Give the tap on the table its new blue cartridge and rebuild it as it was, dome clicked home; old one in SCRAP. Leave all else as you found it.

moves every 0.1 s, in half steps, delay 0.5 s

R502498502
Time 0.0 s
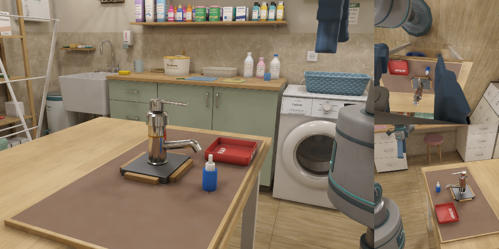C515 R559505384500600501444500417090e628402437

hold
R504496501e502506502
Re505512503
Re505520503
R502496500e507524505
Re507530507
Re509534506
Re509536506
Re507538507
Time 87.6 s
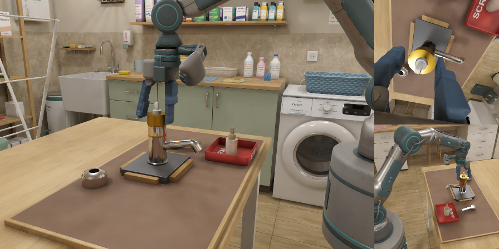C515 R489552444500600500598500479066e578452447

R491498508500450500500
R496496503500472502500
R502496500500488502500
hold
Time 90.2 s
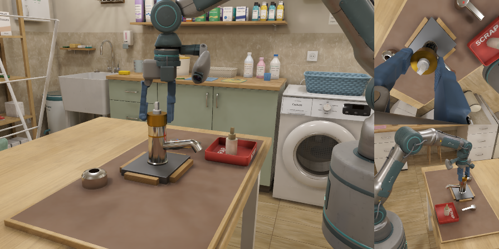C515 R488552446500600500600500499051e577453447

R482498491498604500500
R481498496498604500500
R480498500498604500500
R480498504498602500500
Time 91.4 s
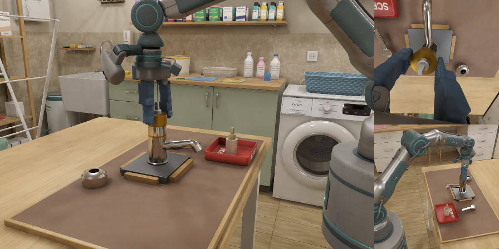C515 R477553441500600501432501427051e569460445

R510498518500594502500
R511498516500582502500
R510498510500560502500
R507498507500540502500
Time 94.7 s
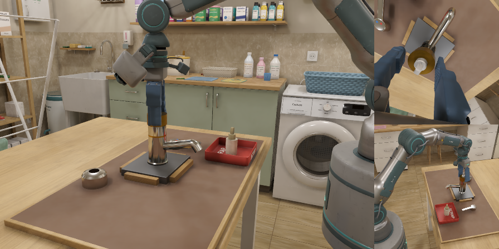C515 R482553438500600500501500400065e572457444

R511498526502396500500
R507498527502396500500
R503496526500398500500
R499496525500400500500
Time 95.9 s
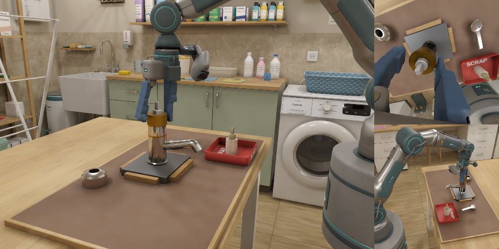C515 R487553450500600499578500562065e577453449

R504498499500500502460
R504498499500500502460
R504496499500500500460
hold
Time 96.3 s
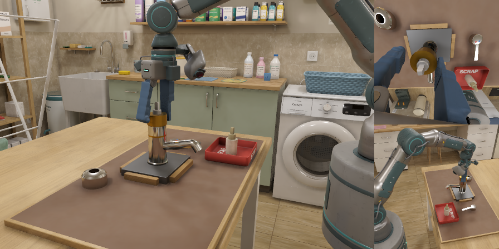C515 R486553451501600500565500576065e575454449

R502496502500500500460
R502496502500500500490
R504496499500512500490
R507498495500534500490
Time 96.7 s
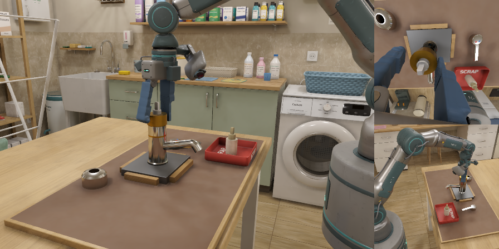C515 R486553451500600500565500576052e576454449

R510498490500560500500
R511498484500584500500
R510498480500600500500
R506498476500606500500
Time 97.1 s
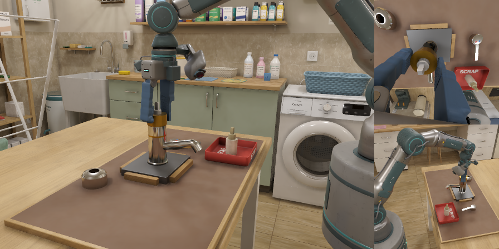C515 R486553450500600500566500575052e576454449

R502498477500608500500
R498498478500608500500
R494498479498606500500
R490498482498606500500
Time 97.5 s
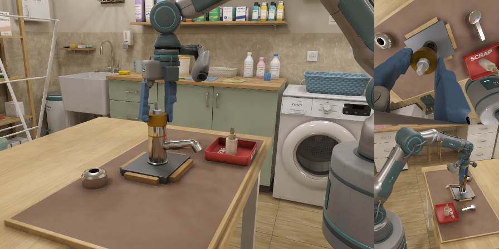C515 R488553448500600500594500534052e577453448

R487498484498608500500
R483498487498608500500
R482498491498608500500
R481498496498606500500
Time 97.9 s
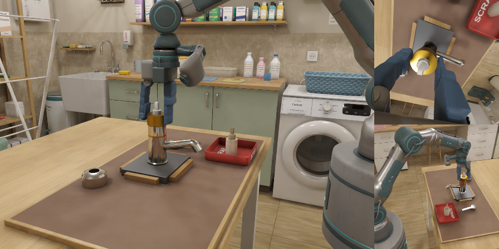C515 R487553443500600501590500456052e577453446

R480498502498606500500
R481498506498608500500
R484498509498608500500
R486498513498608500500
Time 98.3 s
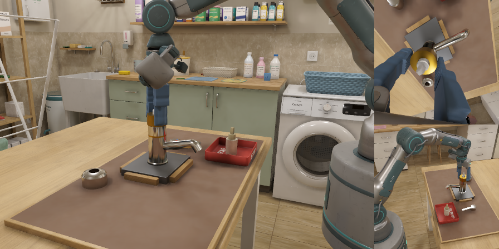C515 R483553439500600501522501402052e573456444

R489498516498608500500
R492498520498608500500
R496498521498606500500
R500498520500602502500
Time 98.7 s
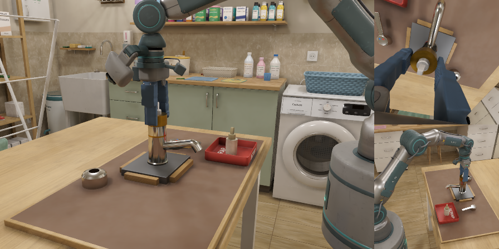C515 R478553440500600501454501411052e570459444

R504498520500592502500
R505498515500574500500
R506498511500558500500
R508498509500550500500
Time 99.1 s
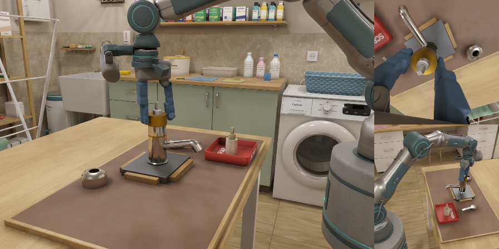C515 R475553444501600500404501471052e567462446

R507498507500548500500
R507498507500546500500
R507498507500542500500
R509498504500538500500
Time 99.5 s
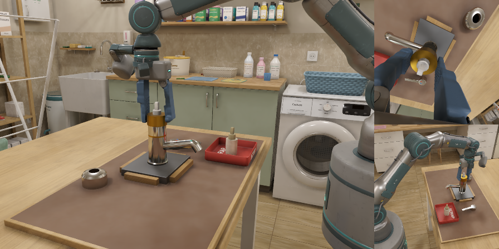C515 R475553448500600500405500532052e567462448

R509498504500528500500
R507498503500516500500
hold
hold
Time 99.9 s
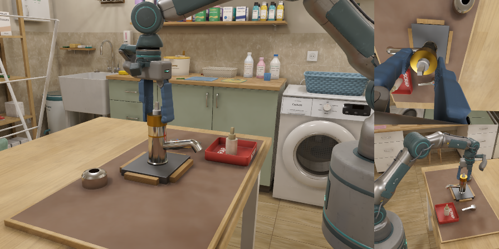C515 R476553450500600500421500561052e568461449

R506498501500504500524
hold
hold
R506498501500504500500
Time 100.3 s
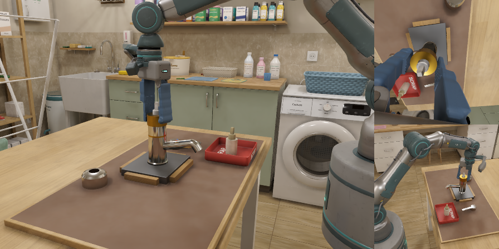C515 R477553450500600500430500572051e569461449

R504496501
hold
R504494501
R501478504
R497456507
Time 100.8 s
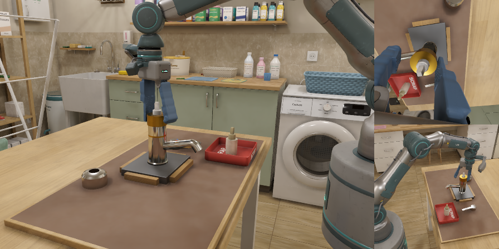C515 R477553450500600500431500573076e569460449

R499430504
R500418502500498500500
R496426493502490500500
R484452483502478498500
R467484466504460497500
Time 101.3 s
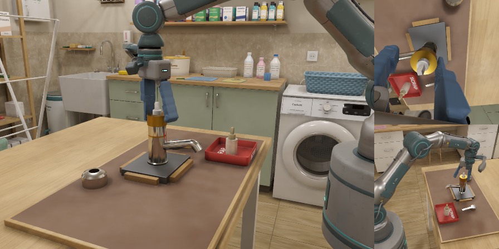C515 R477550451500600500432500573076e569460450

R450508453507442496500
R446526442509422496500
R447536437511408496500
R453538440512400500500
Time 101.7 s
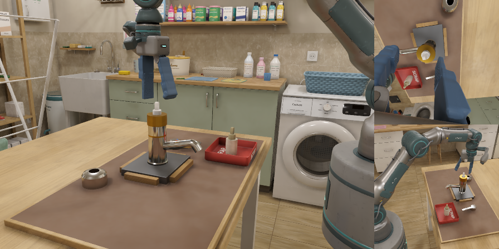C515 R476537451500600500430500571076e570459449

R462538442513400502500
R471538447511402506500
R476540450511402506500
R480540453510402508500
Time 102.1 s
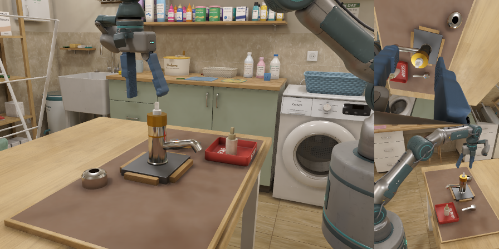C515 R464538440502600506404500529076e557476441

R483544454508402511500
R487548458507400513500
R491554463505402513500
R492560469500410512500
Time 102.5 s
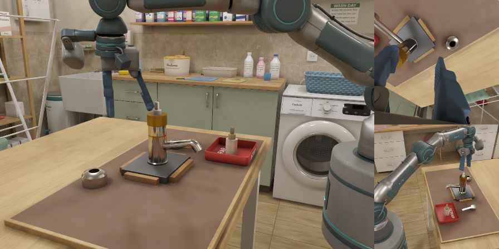C515 R456547427493599514410500457076e555481433

R491562477498424511500
R493552487500448508500
R497536495499472506500
R500516498498488502500
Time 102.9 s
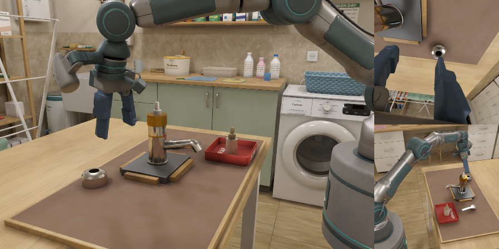C515 R452556419479597511454501411076e558476431

R502502502
hold
hold
hold
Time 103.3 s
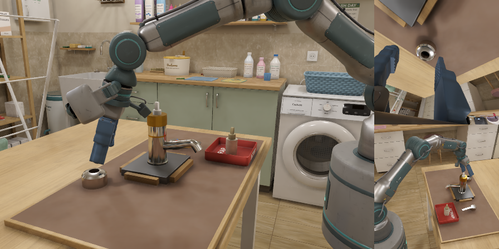C515 R450569413470595498508501400076e558475432

hold
hold
R496512499
R487530498
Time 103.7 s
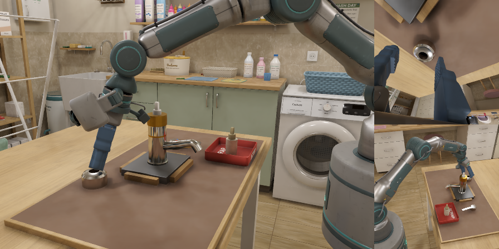C515 R449572413469595496514500401076e558476433

R484542499
R484540501
R491530504
R495520507
R499508504
hold
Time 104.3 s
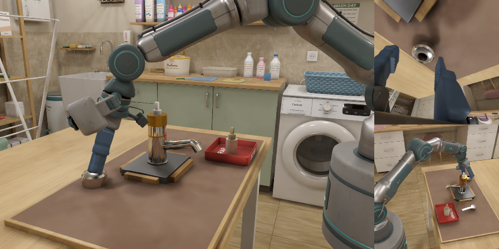C515 R448575413469595496514500401076e556479432

hold
hold
R502496502500500502460
R502496502500500500460
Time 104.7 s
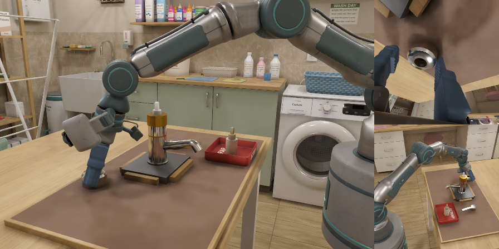C515 R445583413469595496514500401076e553485432

R502496500500500500460
R502496500500500500460
R504496499500500500490
R504496501500500500490
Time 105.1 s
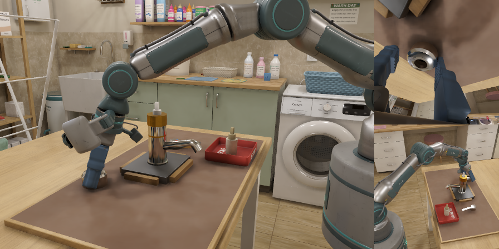C515 R445583414469595496514500401076e552485432

R504494501500500500490
R502480502
R504462501
R512436508500504502500
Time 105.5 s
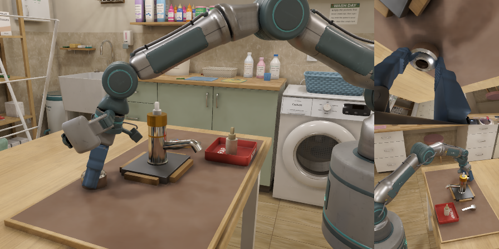C515 R445583413469595496514500401057e552485432

R523414514500508500500
R535400524500510500500
R545402532500514500500
R550404537500516500500
R555408540500518498500
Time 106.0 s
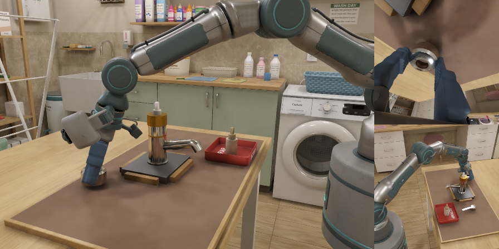C515 R445578414469595496513500401057e554481433

R560414543500520498500
R564418546500520498500
R569422548502518500500
R569428549502514500500
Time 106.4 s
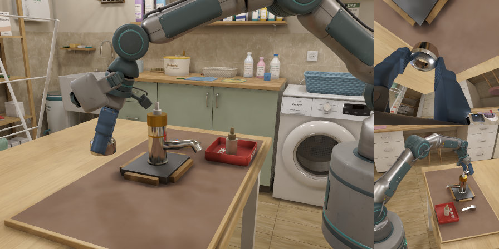C515 R451561418468595498506500400057e562470435

R564444546502512498500
R555466540500508498500
R538492525500504498500
R523508514
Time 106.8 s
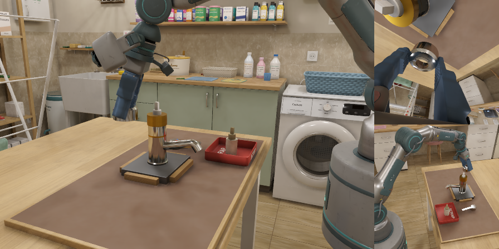C515 R463543427468595502492499400057e575455439

R509510506502502500500
hold
hold
hold
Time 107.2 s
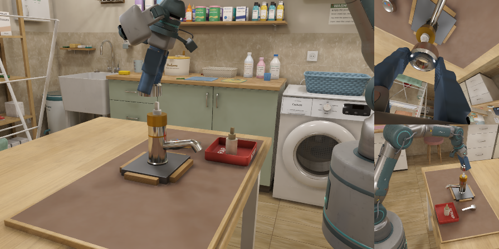C515 R476531437468595505483500401057e588445443

R504516501
R503534504
R501544504
R502540502
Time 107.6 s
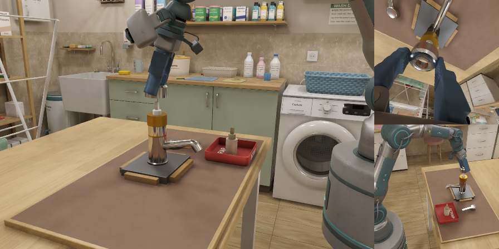C515 R478533438469595506482500402057e590444443

R504532499
R504520499
R502514502
R502514502
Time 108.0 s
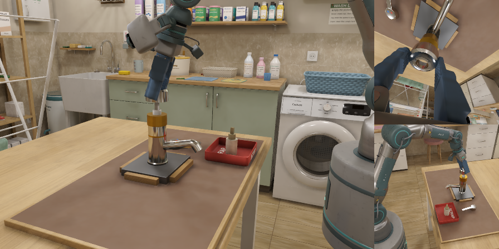C515 R478537439469595506482500402057e589445443

R502518500
R502522500
R502522502
R504516501
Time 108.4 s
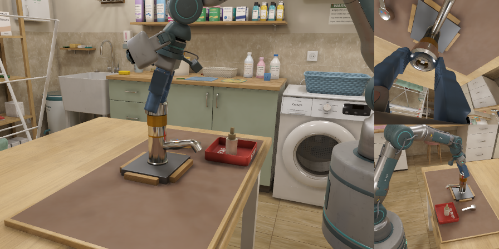C515 R478544439469595506482500402057e587446443

R504508501
hold
hold
R502508500
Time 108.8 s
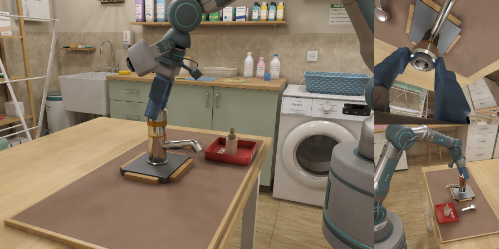C515 R478549439469595506482500402057e585447443

R502514500
R502520500
R502526500
R502528502
R504530501
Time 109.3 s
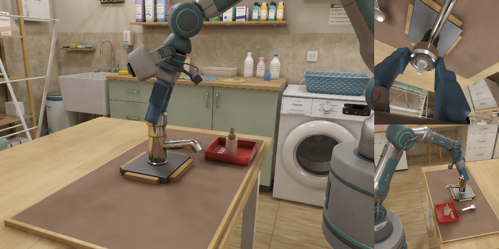C515 R478551439468595506482501402057e585448443

R504522501
R502510502
R502502502
R502496502
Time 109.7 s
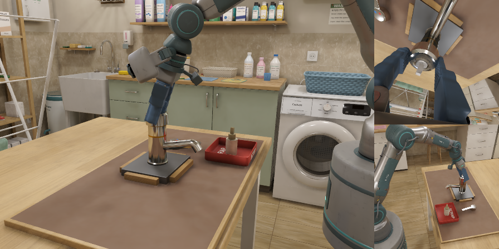C515 R478551439468594508482502402057e584448443

R502494502
hold
R502492502
hold
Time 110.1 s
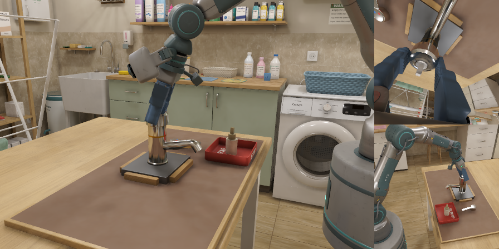C515 R478551439468594507482501402057e584448443

hold
R502492502498498498519
hold
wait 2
R504486499
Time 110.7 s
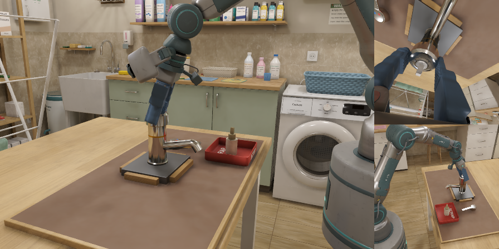C515 R478551439468595507482501402057e585448443

R503470493
R502446491
R503428495
R505426503
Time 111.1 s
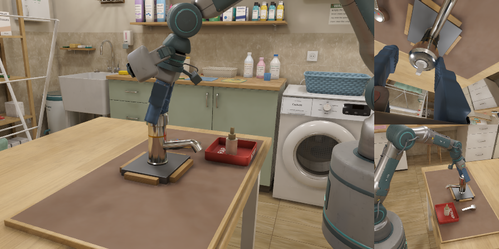C515 R478551439469595506482500402076e584448443

R508440511
R516466527
R528490549
R540512567
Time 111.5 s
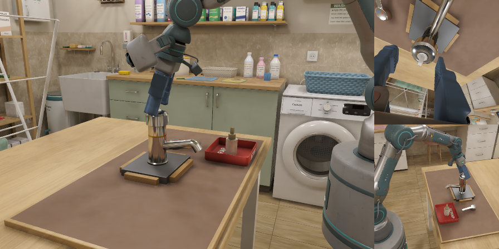C515 R478543438469595506482500402076e586446443

R544530579500502502500
R543544581
R538552580
R536560577
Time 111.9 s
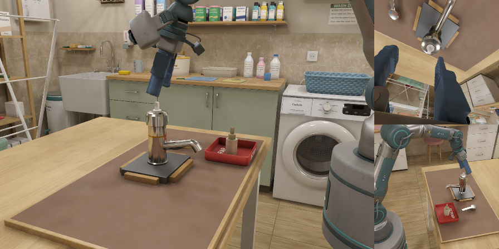C515 R480533442469595506482500402076e591444444

R533566573500502502500
R526572568
R518576562
R510578551
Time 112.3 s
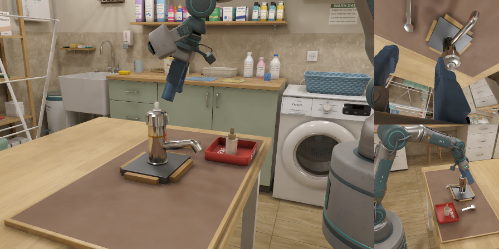C515 R489541458468595506482500402076e596441450

R504574538
R497558525
R494540513502502502500
R497522505
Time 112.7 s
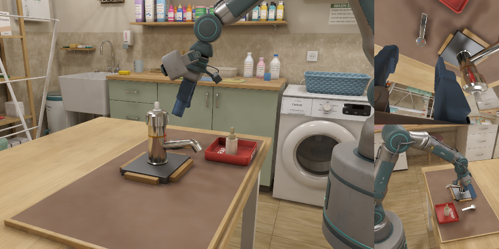C515 R494556473468594505481499402076e595442456

hold
R502498500500500500500
hold
hold
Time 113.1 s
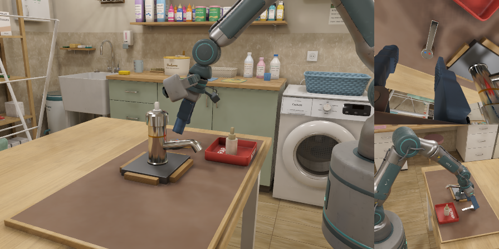C515 R494572481468594506481499402076e586448461

hold
hold
hold
R495510503500500500482
